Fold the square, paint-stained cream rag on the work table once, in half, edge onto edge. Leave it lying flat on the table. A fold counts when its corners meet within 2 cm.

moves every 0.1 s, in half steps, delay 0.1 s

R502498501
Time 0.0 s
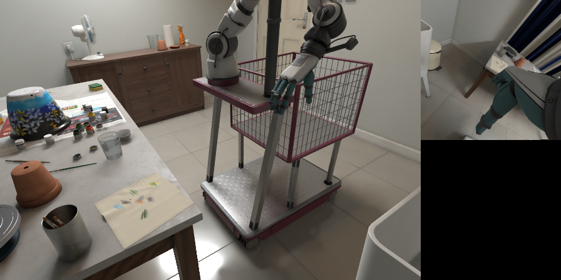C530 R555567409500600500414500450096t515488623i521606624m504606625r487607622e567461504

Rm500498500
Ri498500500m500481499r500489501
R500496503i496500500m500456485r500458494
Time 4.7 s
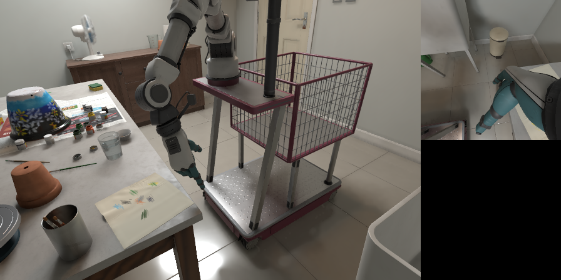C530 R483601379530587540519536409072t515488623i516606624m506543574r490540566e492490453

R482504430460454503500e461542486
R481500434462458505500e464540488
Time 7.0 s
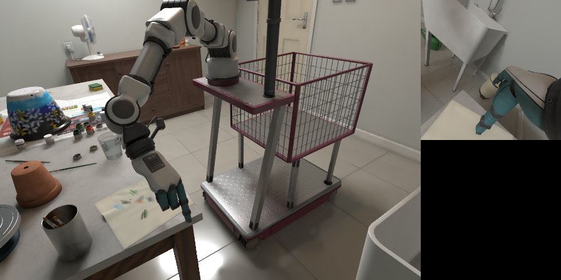C530 R470601350505600495567493426072t515488623i516605624m506543574r490540566e476507449

R495506506t500512501i500489501
R490514510t500511501i500488501
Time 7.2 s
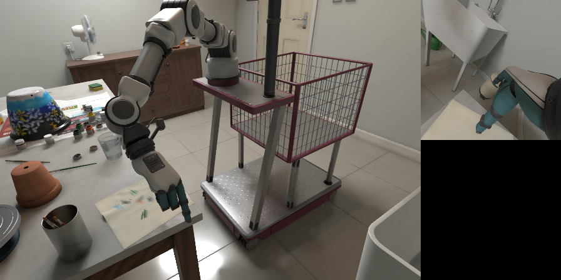C530 R469602350505600495567493426058t515497625i516596626m506543574r490540566e476507450

R488520513t500511500i500488500
R491526513t500511500i500488500
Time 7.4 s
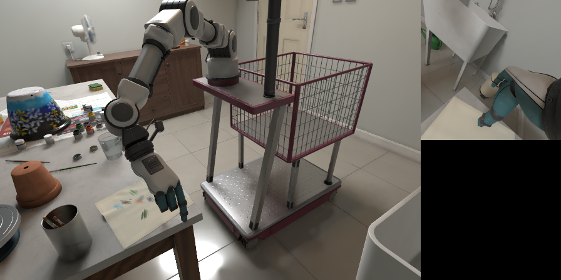C530 R468604351505600495567493426052t515501625i516592625m506543574r490540566e474508450

R493524510t500512500i500488500
R494522508t500511500i500488500
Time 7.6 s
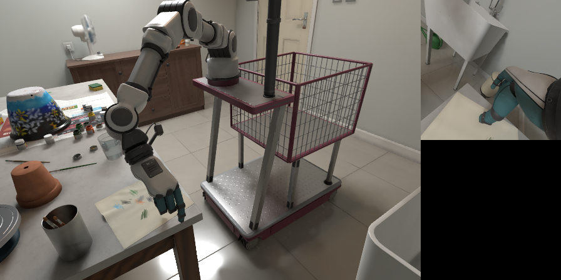C530 R467607352505600495567493426040t515508625i516583625m506543574r490540566e473510450

R495520506t500510500i500495500
R498514503t500508500i500495500
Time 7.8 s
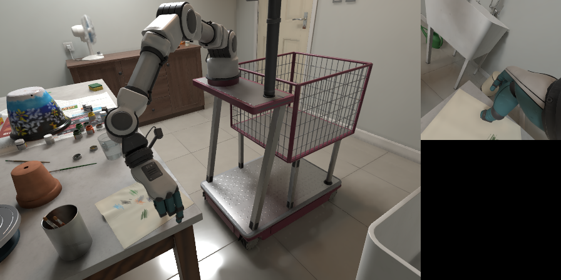C530 R467610353505600495567493426031t515514625i516577625m506543574r490540566e472511450

R499508502t500502500
Rt500502500
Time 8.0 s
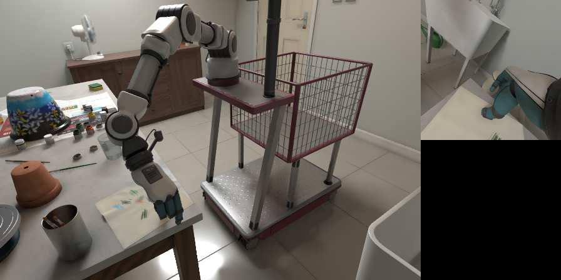C530 R466611353505600495567493426027t515518625i516576625m506543574r490540566e472512449

R502498501t500504499i500494499
Rt500500499i500499500
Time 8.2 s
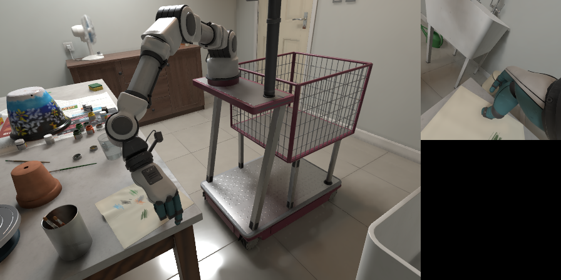C530 R466611353505600495567493426023t515520624i516573625m506543574r490540566e472512449

Rt500506499i500494499m500500499r500500499
Rt499499500i499502500m500500501r500499500
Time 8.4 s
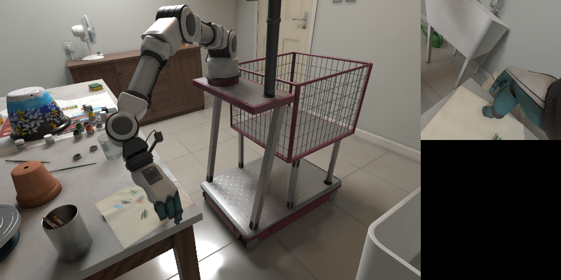C530 R466611353505600495567493426023t515520624i516573625m506543574r490540566e472512449

R502502501m500500501r500500501
R500508503t500498501r500500501
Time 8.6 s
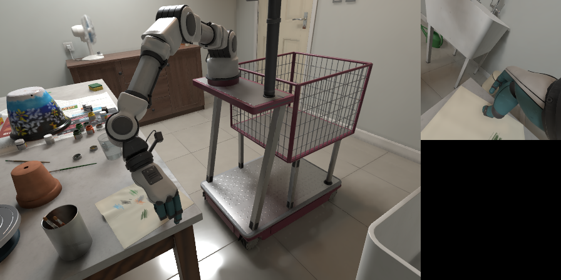C530 R467612353505600495567493426023t515520624i515574625m506543574r490540566e472512449

R500508503
R500508503t500498501
hold
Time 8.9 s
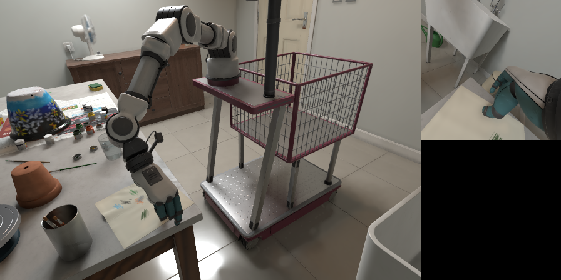C530 R466612353505600495567493426023t515521624i515574625m506543575r490540567e472512449

R503506502
Rt500497500
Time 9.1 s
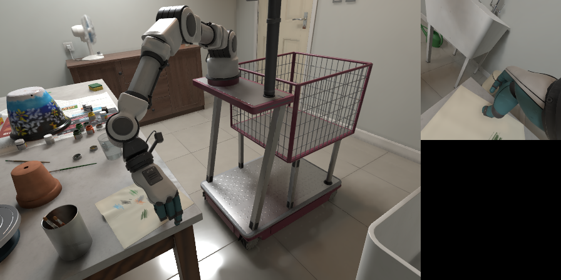C530 R466612353504600495567493426023t515521624i515574625m506543575r490540567e472512449

R500504503
R501504498500502500500t500497500
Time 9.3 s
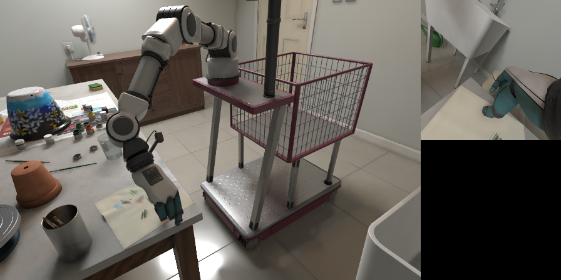C530 R467612353504600495567493426024t515520624i515574625m506543575r490540567e472512449

R503504490500506500500
R506504482500510500500
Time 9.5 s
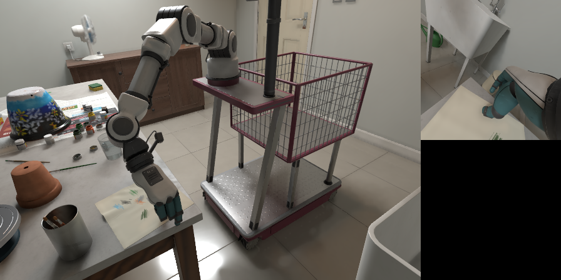C530 R467612351504600495566494425026t516518624i515574625m506543575r490540567e473513449

R506504475498514499500
R508504471498516499500
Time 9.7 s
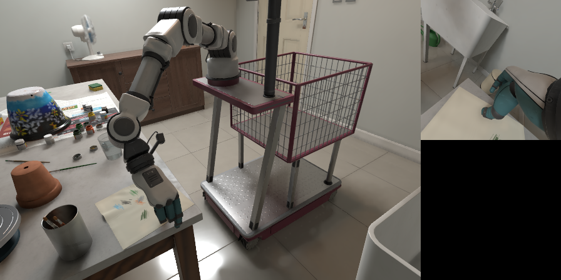C530 R467612349504600495562494422028t515516624i515574625m506543575r490540567e474514448

R508504471498516499500
R508504471498514499500t499503500
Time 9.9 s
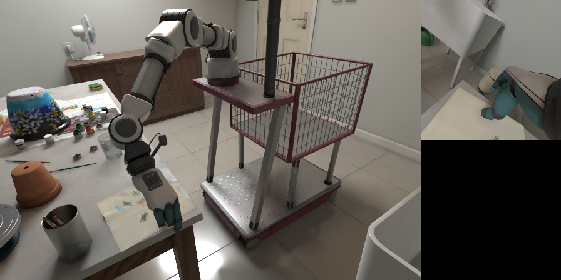C530 R468612346504600495558494419028t515516624i515574625m506543575r490540567e476516447

R508504476498514499500
R507504483500510500500t499504500
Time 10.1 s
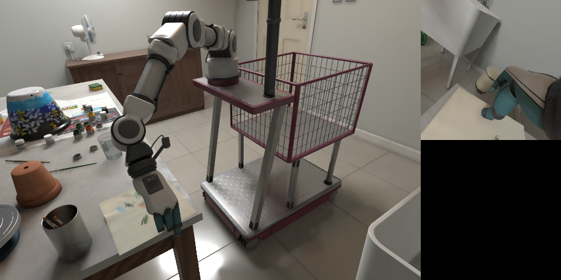C530 R468612343504600495554494416028t515516624i515574625m506543575r490540567e477517446

R505504489500506500500t500504501
R502504494497504500500
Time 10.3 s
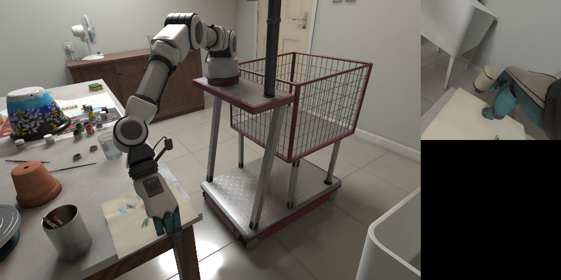C530 R469612342503600495551494414026t514518624i515574625m506543575r490540567e478518445

hold
Rt500503500
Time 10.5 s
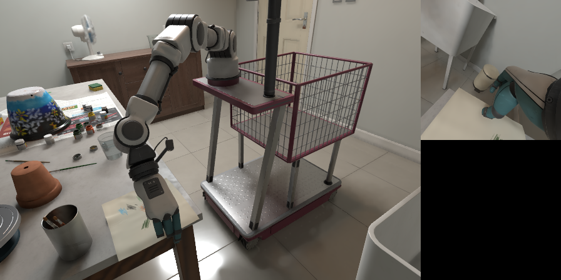C530 R469612341503600494550494414026t515518625i515574625m506543575r490540567e478518446

hold
Rt500503499
R504506498t500503499
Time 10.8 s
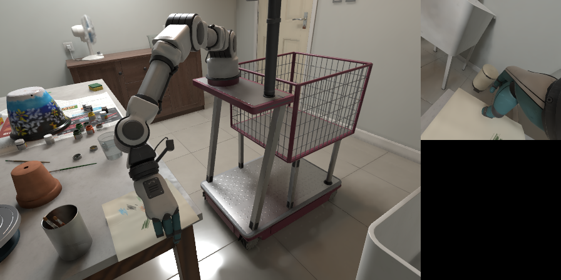C530 R469612341503600494550494414025t515519625i515574625m506543575r490540567e478518446

R505504494500500500500
R506502495502500504500
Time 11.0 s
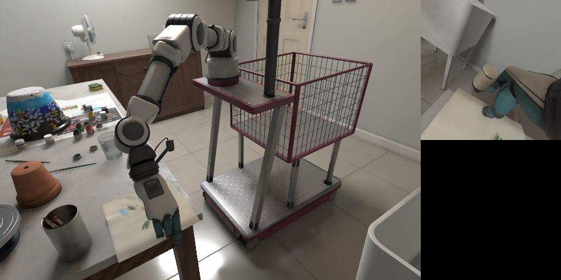C530 R469612340502600495550494414023t515521624i515574625m506543575r490540567e479519445

R506500499503500512500
R506500499506500522500
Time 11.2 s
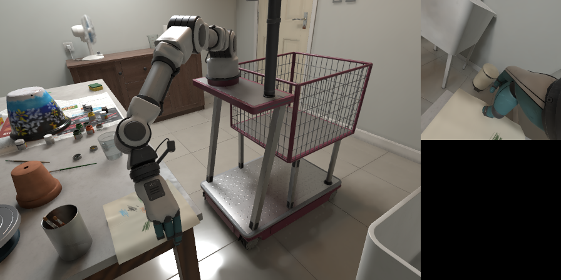C530 R469612340497600497550499414023t515521624i515574625m506543575r490540567e481518445

R504502498510498530500t501500500
R502502497512498534500
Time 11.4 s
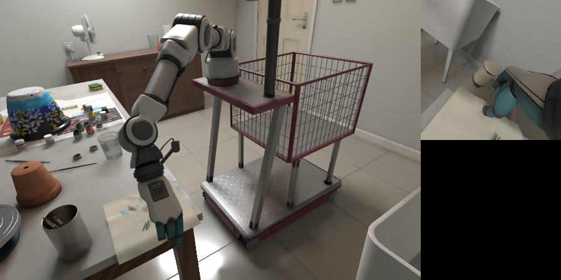C530 R469613340486599501551508414023t515521624i515574625m506543575r490540567e486519443

R499504494514498535500t500498500
R495504494514496535500
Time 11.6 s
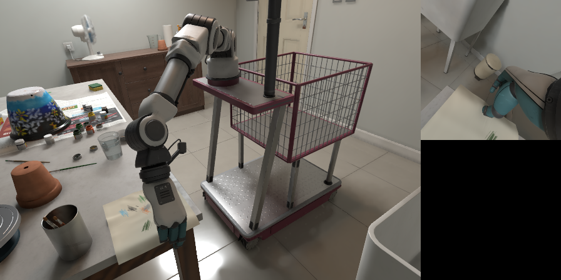C530 R468613339477597505550516415023t515521624i515574625m506543575r490540567e492521441

R493504492513494537500
R492504494512492534500
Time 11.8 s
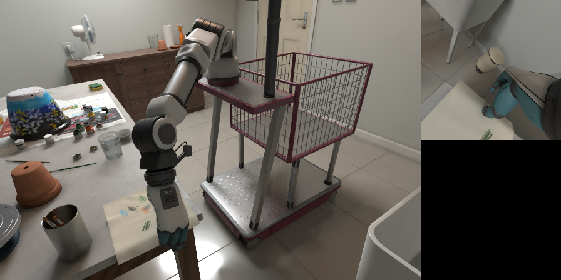C530 R467614338464593509549527417024t515520624i515574625m506543575r490540567e497525440

R492506494512492534500
R492506497514492535500
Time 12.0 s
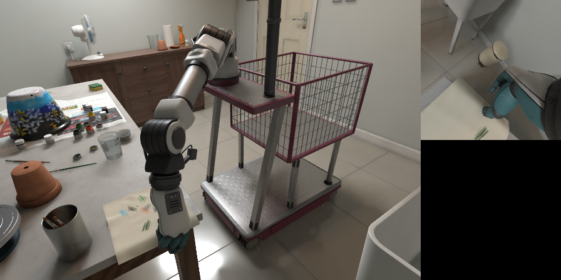C530 R465615338450586513547539421024t515520624i515574625m506543575r490540567e500531439

R493506502515490533500
R493508510515488533500
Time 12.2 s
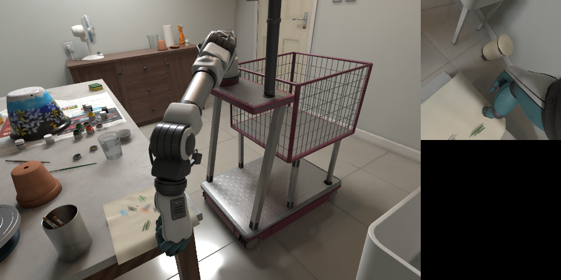C530 R464616338442580515545547424024t515520624i515574625m506543575r490540567e502537438

R491508516514488532500
R494506518512488528500
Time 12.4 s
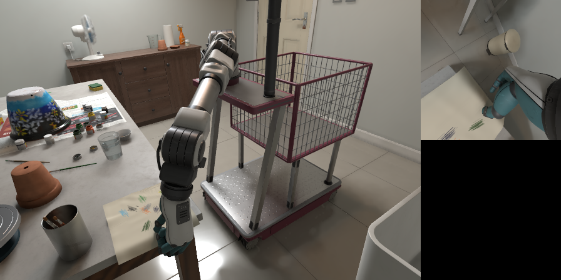C530 R463617339433572517542556429024t515520624i515574625m506543575r490540567e505540438

R492504521511490523500
R493502520508492516500
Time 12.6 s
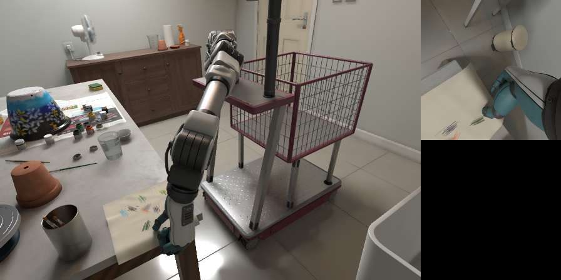C530 R462617342425564517540564434024t515520624i515574625m506543575r490540567e508540438

R495498516506494512500
R499488512
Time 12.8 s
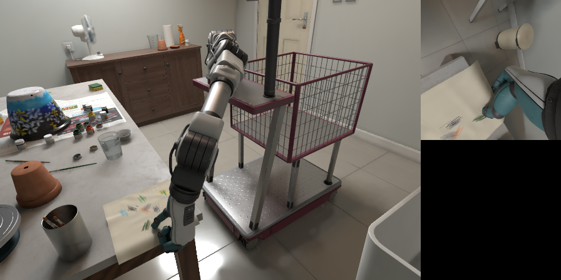C530 R461617343423561517539566436024t515520624i515574625m506543575r490540567e511539438

R499476509
R499472504t500505500i500496500m500500499r500500499
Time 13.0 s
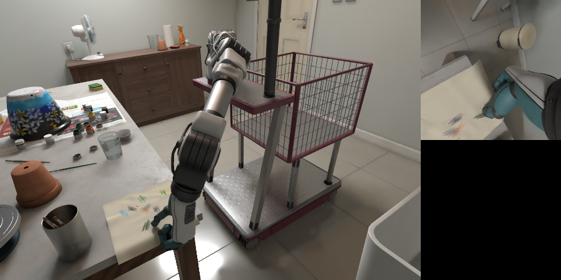C530 R461615343422561516538566436024t515520624i515574625m506543575r490540567e512536438

R500474503t500504500
R502478501t500504500i500496500
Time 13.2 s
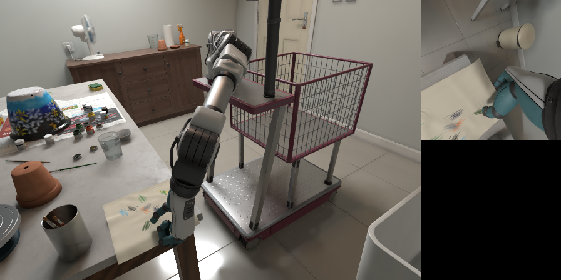C530 R461613343422561516538566436019t515523624i515572625m506543574r490540566e512535438

R504484498t500509500i500491500m500500501
R505492496t500503500i500491500
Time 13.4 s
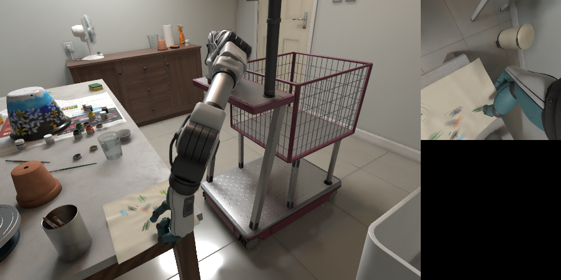C530 R461612343422561516539566436013t515527624i515567625m506543574r490540566e512534438

R502500497t500503500i500496500
Rt500501500i500499500
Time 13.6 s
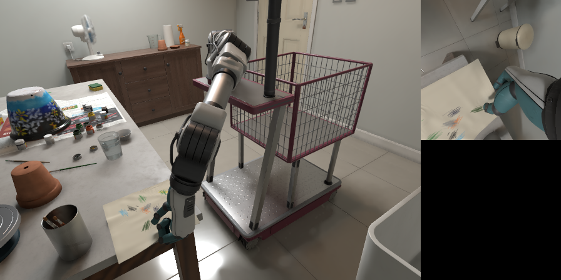C530 R462612342422561517538566436011t515528624i515564625m506543574r490540566e511535438

Rt500504499i500497499m500501499
Rt500503500i500498500m500501500
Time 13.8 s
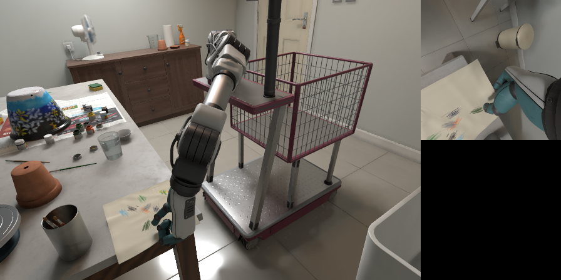C530 R462612342422561517538566436009t515530624i515563625m506543574r490540566e511536438

Rt500503500i500496500
Rt500502501
Rt500503500i501496500
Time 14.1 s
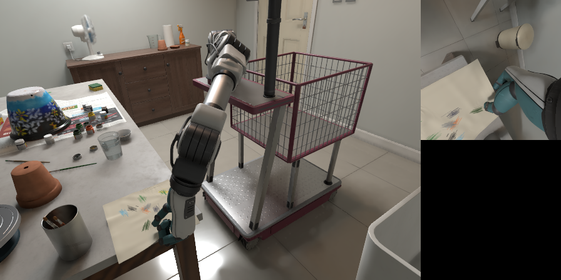C530 R462612342422561517538566436007t515531624i515562625m506544574r490540566e511536438

Rt500504500i501496500
Rt500505500i501496500
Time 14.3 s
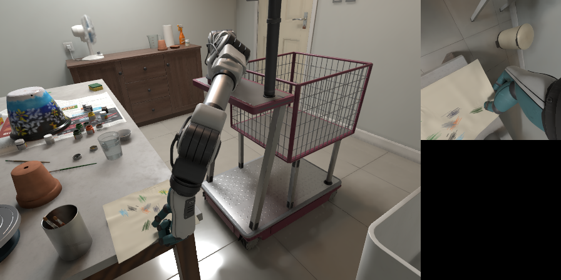C530 R462612342422561517538566436004t515533624i516560625m506544574r490540566e511536438

Ri500496500
Rt500504500i500496500
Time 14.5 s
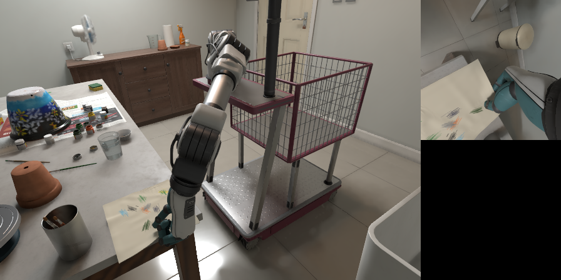C530 R462612342422561517538566436000t515536624i516557625m506544574r490540566e511536438

Rt500504500i500496500
Rt499504500i500496500
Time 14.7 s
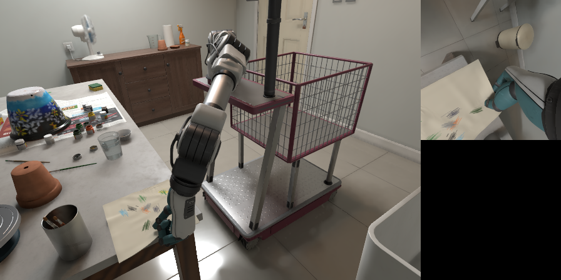C530 R462612342422561517538566436000t515538624i516555625m506544574r490540566e511536438

Rt499504500i500499500
Rt500506500i500501500
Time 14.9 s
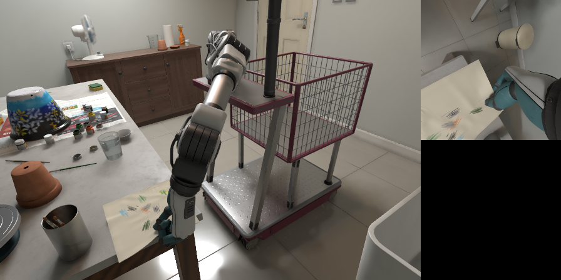C530 R462612342422561517538566436000t515539625i516554626m506544574r490540566e511536438

Rt500507500
hold
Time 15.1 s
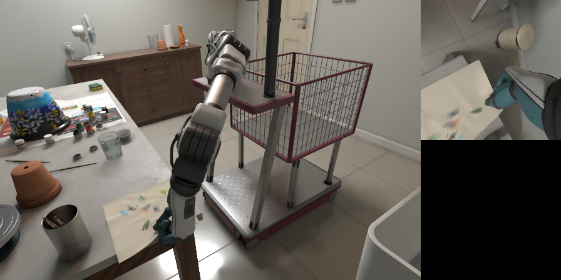C530 R462612342422561517538566436000t515541625i516556626m506544574r490540566e511536438

Rt500503499i501495499
Rt501508497i502487497m500499498r500500499
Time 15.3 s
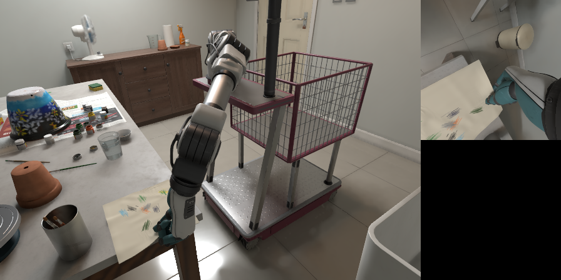C530 R462612342422561517538566436000t515543626i516558626m506544575r490540566e511536438

R500494503497500500500t501509496i502486496m500500497r500500497
R499494504494500498500t501510497i502488497m500500497
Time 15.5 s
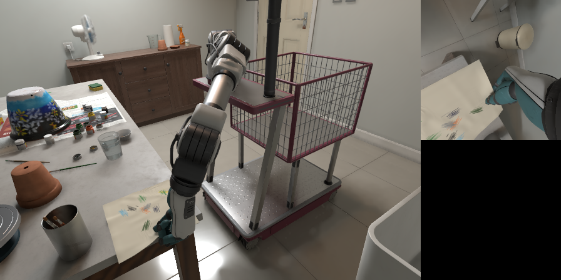C530 R461612342422561516538566436000t515542625i516555627m506544574r490540565e512535438

R498490506488500493500t500509497i501491497m500500497r500500497
R497490508481500489500m500500497r500500497e522444507
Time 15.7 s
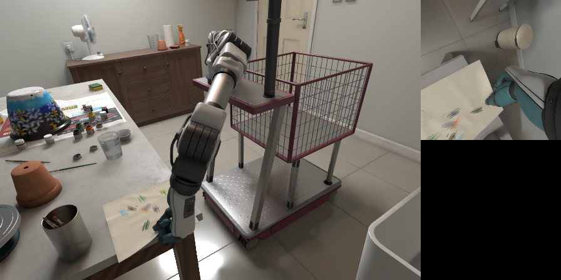C530 R461612342424563514540563433000t515542625i516555627m506544571r490540563e513531439

R497488508475500487500m500500497r500501498e516434509
R496490509472500484500t501509498
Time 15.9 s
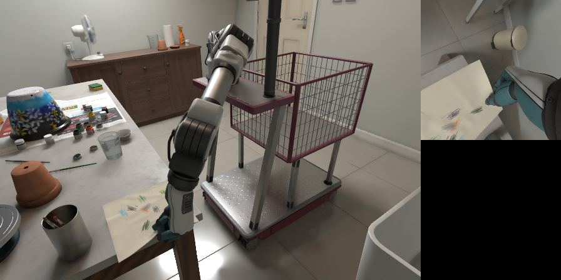C530 R461611343427567508542555428000t515542625i516555626m506544569r490540561e515524440

R497490510471498482500
R497492510470498480500
